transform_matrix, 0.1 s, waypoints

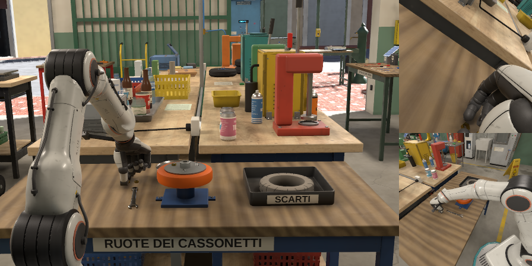R 664 375 -2, 3 2 -100, 88 47 4, 4, tips 24 48 154, 26 85 156, 9 62 105, -14 57 94, -30 56 85. Base. Camera -448 -709 523, 80 56 -22, 57 -82 -2
matrix: -0.469 0.883 0.033 0.664 0.883 0.468 0.024 0.375 0.005 0.041 -0.999 -0.002; gripper: 0.004; thumb: 0.024 0.048 0.154; index: 0.026 0.085 0.156; middle: 0.009 0.062 0.105; ring: -0.014 0.057 0.094; little: -0.030 0.056 0.085
base: 0.000 0.000 0.000

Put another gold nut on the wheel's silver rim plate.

matrix: -0.481 0.876 0.036 0.665 0.877 0.481 0.019 0.375 0.000 0.041 -0.999 0.000; gripper: 0.000; thumb: 0.024 0.055 0.154; index: 0.027 0.077 0.157; middle: 0.009 0.062 0.106; ring: -0.014 0.057 0.092; little: -0.031 0.056 0.084
